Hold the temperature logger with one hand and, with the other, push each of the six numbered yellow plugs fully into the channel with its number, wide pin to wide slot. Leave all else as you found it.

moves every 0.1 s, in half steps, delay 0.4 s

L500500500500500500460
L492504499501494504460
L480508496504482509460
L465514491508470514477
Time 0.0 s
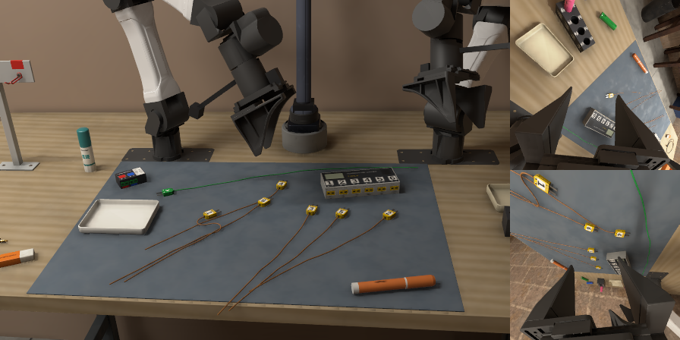C528 R497624503542584466523527594075 L585612491492584447419463454075

L454518487510460520500
L446516486509452526500
L444512483507450526500
L440512483507450526500
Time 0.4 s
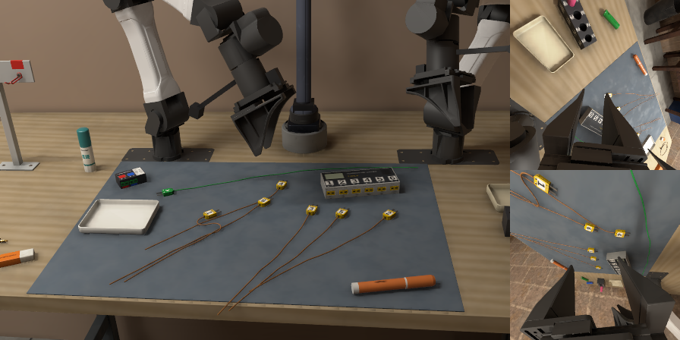C528 R497624503542584466523527594075 L581615491493586449426462444030

L440514483507450528500
L436518482509450528500
L436518484511452529500
L436518486511452529500
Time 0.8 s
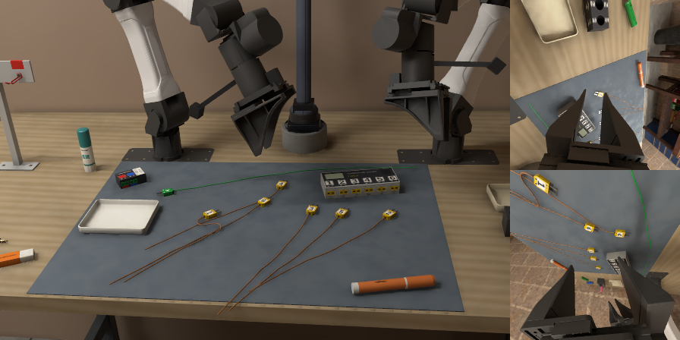C528 R497624503542584466523527594075 L571619489495589455456457421030

L434518485512452531500
L434520485512452531500
L436520486512450531500
L437520486513450529500
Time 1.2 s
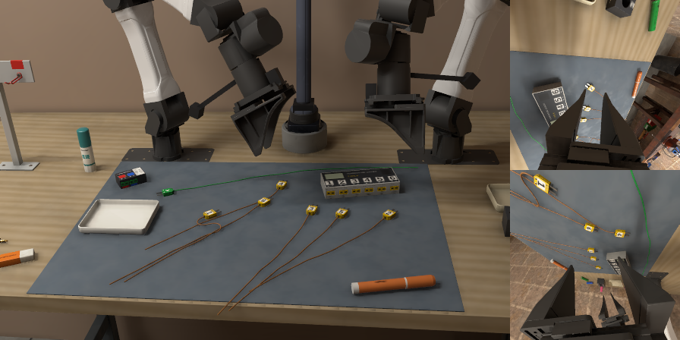C528 R497624503542584466523527594075 L561623487495591460493459409030

L436520484513448529500
L436522482511450529500
L436524482513448529500
L438524484513450529500
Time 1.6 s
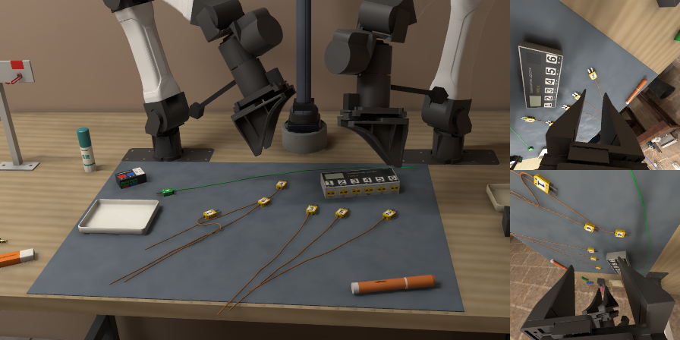C528 R497624503542584466523527594075 L549628485490593465530469410030

L438526482513450529500
L442528483511456527500
L450530484510462522500
L463530489507472516500
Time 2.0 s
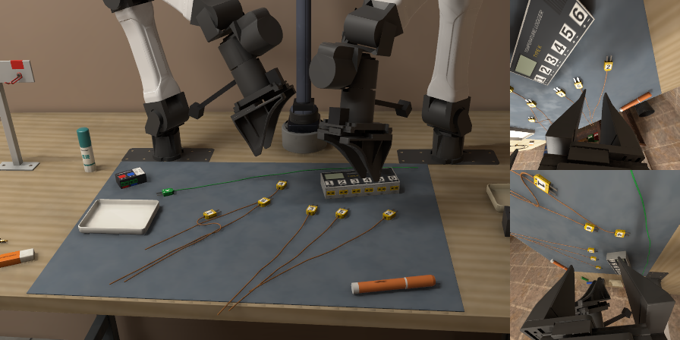C528 R497624503542584466523527594075 L539633483486594469563485424030

L475532491
L487528495501494506500
hold
hold
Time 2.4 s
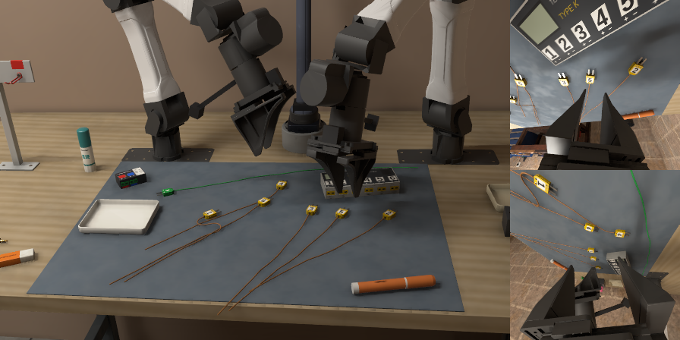C528 R497624503542584466523527594075 L530639481481594471581499442030

hold
hold
L499522506502500502500
L497532507500500502500
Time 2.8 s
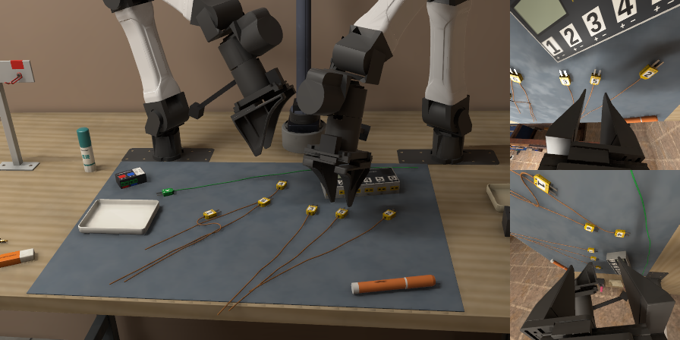C528 R497624503542584466523527594075 L528641480479593469583500444030

L499538508500498502500
L497536507500500502500
L497530507
L499524506
hold
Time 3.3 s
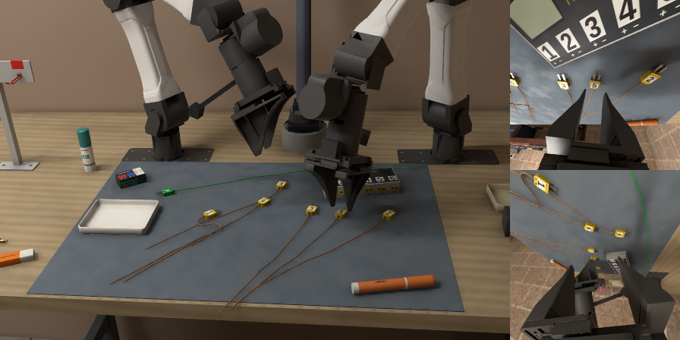C528 R497624503542584466523527594075 L528645480478592468583500444030

L501514506
hold
hold
hold
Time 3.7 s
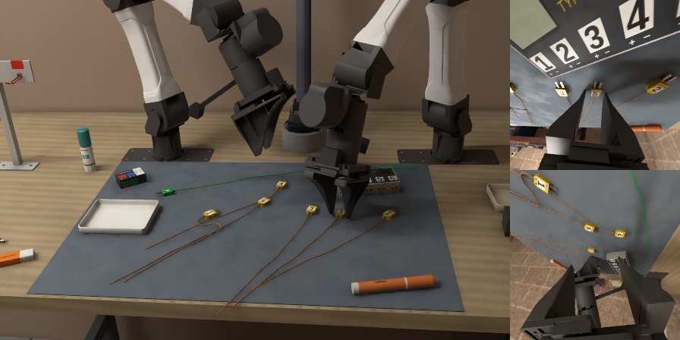C528 R497624503542584466523527594075 L527648480477592468582501443030

hold
hold
L501514506500500498470
hold
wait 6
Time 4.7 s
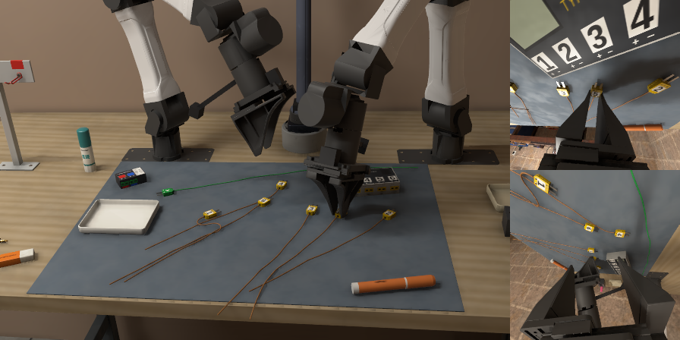C528 R497624503542584466523527594075 L527648480477592467582501443015

L507488505502498498500
L511462506502494498500
L529446508502478498500
L542438504497460504500
L555452500495448505500
R504500501500498498500 L563472502495446503500
R522506500506492491500 L568494509498450500500
